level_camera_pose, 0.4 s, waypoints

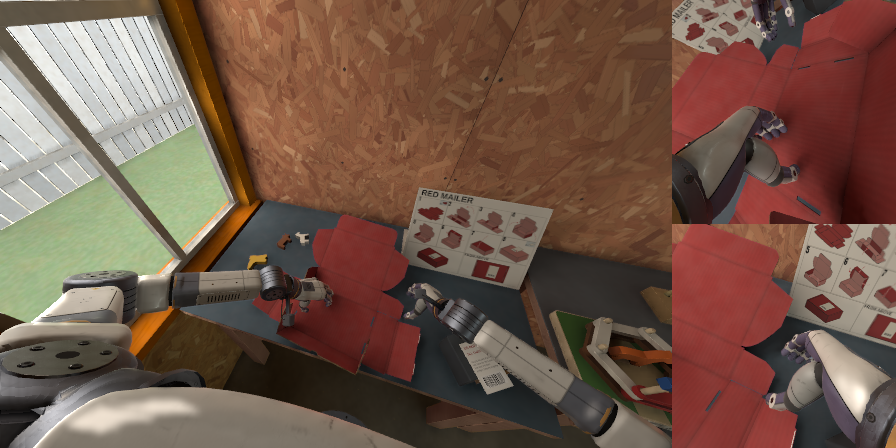R 232 684 312, -40 91 8, 36 7 93, 65, tips 15 7 125, 21 87 125, 4 87 125, -12 87 121, -28 89 109. L -67 732 328, 0 100 0, -94 0 -35, 56, tips 15 -14 124, 21 -85 125, 4 -85 125, -12 -87 122, -28 -89 109. Camera 750, 0 72 70, 100 0 0
R558671328460591508536507593065t500500500i500500500m500500500r500500500l500500500 L483683332500600500406500465056t500500500i500500500m500500500r500500500l500500500

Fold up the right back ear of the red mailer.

R553679326460591508537508593065m500499500l500501500 L482687331500600500406500465062t500504501m500499500
